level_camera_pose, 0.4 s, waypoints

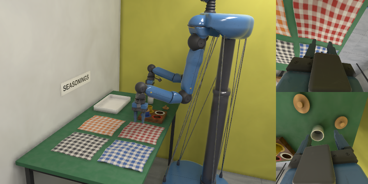R 139 720 2178, 0 100 1, 29 -1 96, 79. L 36 691 1503, -1 100 0, 96 1 -29, 40. Base. Camera 1614, 1 31 95, 100 -4 0
R535680794500600501529499596079 L509673626499600500596501471040 B500500500

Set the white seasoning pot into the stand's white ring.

R537680788500600500529500596079 L509673626499600500596500471040
